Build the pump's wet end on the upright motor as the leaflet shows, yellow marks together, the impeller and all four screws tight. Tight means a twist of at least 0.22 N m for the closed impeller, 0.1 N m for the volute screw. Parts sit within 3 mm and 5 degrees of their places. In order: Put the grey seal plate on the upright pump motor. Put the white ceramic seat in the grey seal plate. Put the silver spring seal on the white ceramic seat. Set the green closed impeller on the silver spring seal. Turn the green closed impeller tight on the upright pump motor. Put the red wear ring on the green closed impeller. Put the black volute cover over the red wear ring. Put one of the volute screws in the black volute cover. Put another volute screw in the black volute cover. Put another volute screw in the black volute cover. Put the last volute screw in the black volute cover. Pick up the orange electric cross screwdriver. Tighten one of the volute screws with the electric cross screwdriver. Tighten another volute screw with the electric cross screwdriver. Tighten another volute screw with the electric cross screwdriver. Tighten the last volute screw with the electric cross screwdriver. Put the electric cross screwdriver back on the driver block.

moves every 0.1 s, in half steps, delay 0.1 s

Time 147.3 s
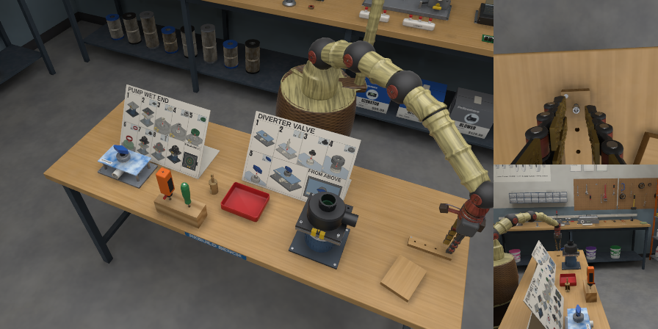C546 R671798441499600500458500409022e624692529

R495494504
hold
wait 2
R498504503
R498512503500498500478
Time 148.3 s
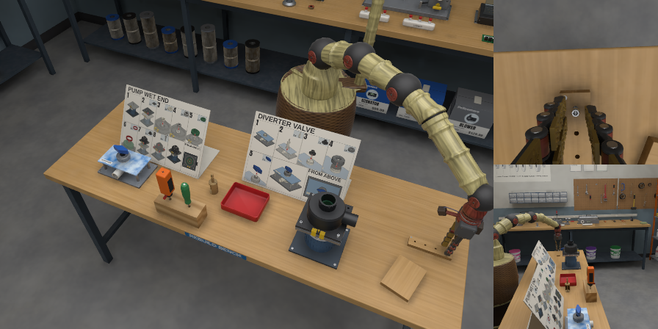C546 R671802441499600501459500409022e624695528

hold
hold
hold
hold
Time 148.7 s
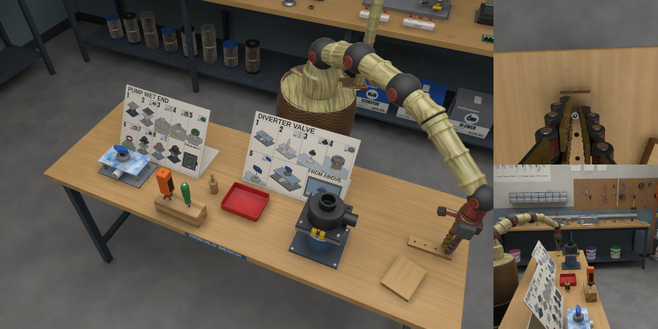C546 R671802441499600500459500409008e624695528

hold
R498482503
R496466502500502500500
R492436504500504500500
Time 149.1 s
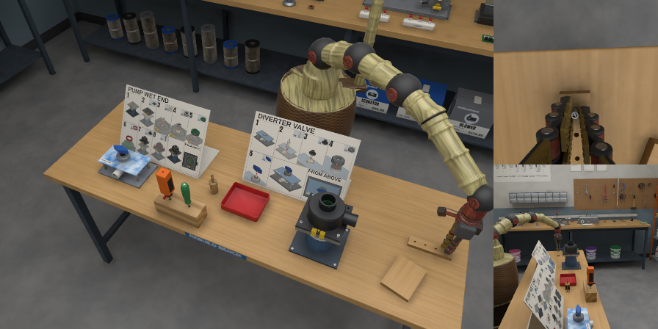C546 R671801441499600500459500409007e624693529

R485414507500508500500
R476394510500514500500
R465390512500520500500
R454394514500528500500
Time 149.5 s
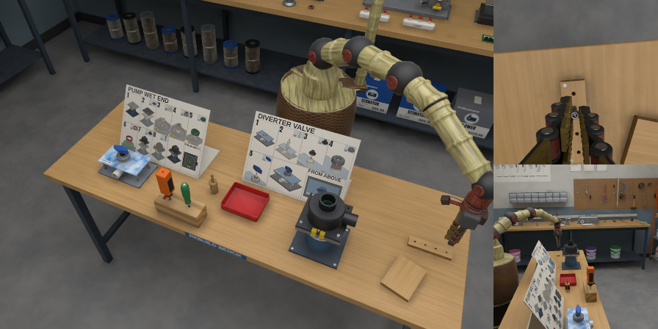C546 R668783442500600500452499412007e620678532

R441400517502536501500
R425416523503548500500
R411432525503558500500
R399454529502564501500
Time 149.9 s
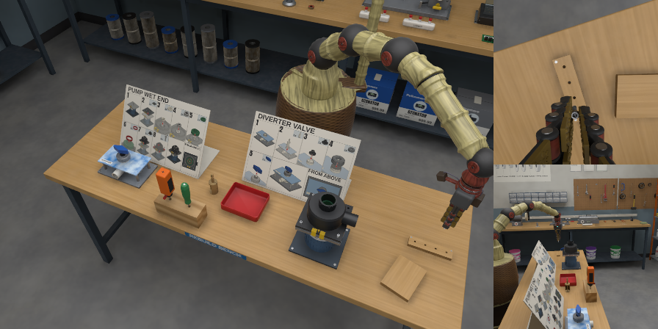C546 R655764445500600499428500430007e611660538

R393468530502568501500
R392476531500570500500
R392476528500570500500
R392476531502570501500
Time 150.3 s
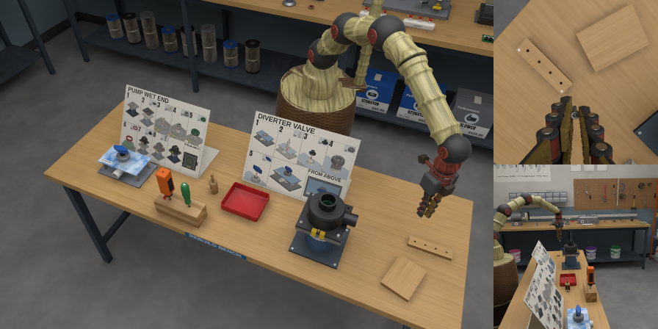C546 R636759450500600499406500467007e602650543

R392476531502568501500
R393476530502568501500
R392476528502570501500
R392478531502570501500
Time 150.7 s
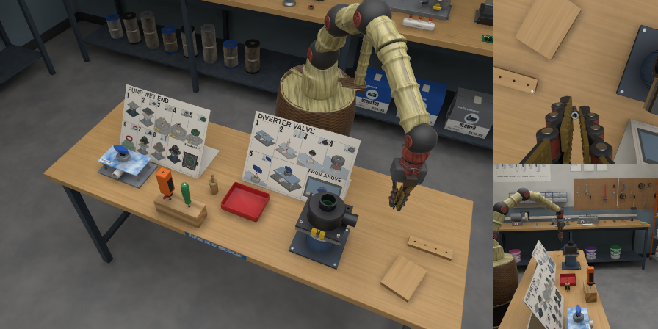C546 R611754457500600500403501523007e588639551

R393476530499568502500
R393478530499568502500
R399486529502564501500
R434526520502542501500
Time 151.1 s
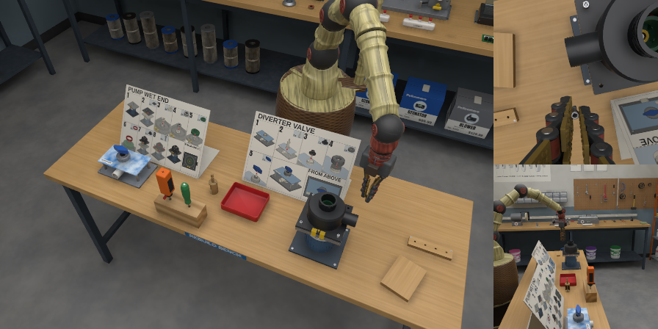C546 R591750462500600499422501562007e580634557

R473562508502518501500
R496568502
R502542501
R500514503
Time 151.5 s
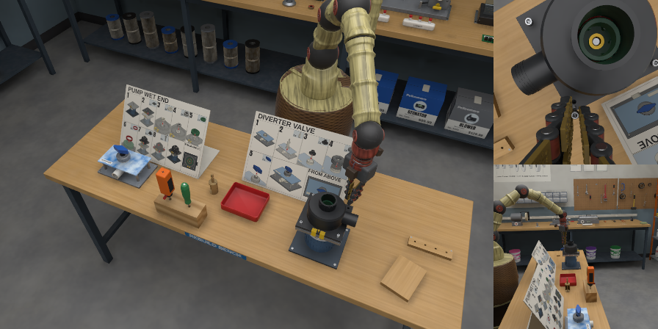C546 R582760464500600501436499577007e577637554

hold
hold
hold
hold
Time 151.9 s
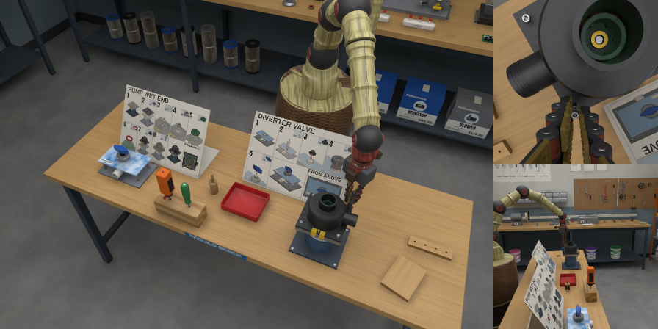C546 R582762464500600500435500576007e577638554

hold
R500498503
R500498503
hold
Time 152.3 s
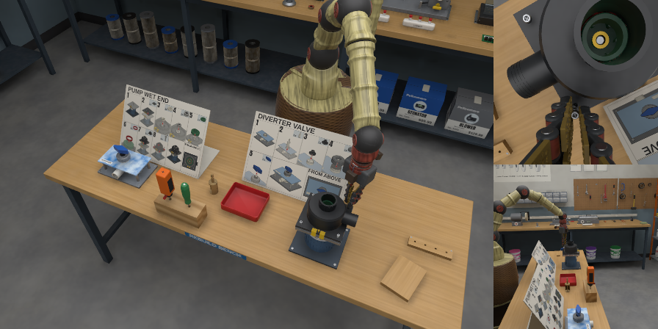C546 R583762464500600500435499576007e577638554

hold
R499498502
R498502503
R497504505
R497506505
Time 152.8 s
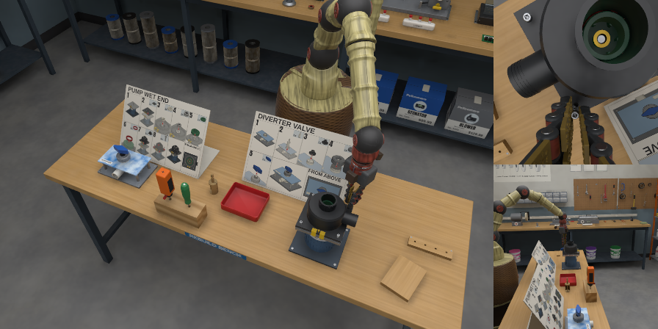C546 R583763464500600500435500576007e577638553

R498508503
R498508503
R499508502
R499506502
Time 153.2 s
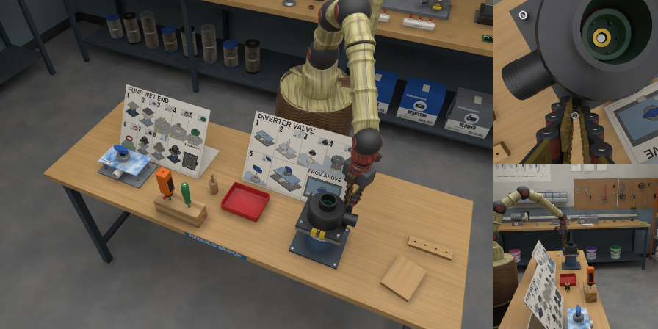C546 R583765464500600500435499576007e577639552

R498508503
R498506503
R498506503
R499506502
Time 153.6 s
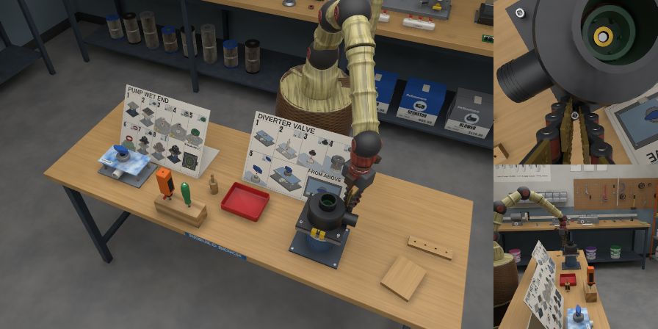C546 R583767464500600500435499576007e577640552

hold
hold
hold
R499496502498500499510
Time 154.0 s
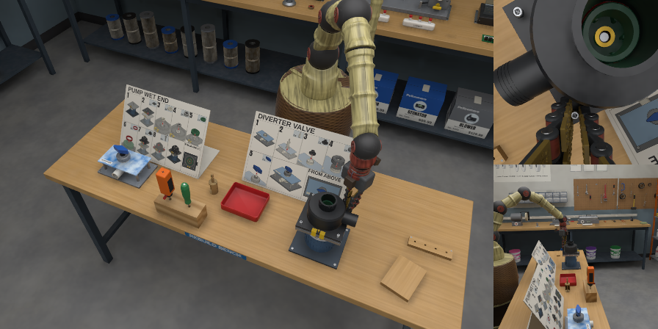C546 R583769464500600501435499576007e577640551

hold
hold
hold
hold
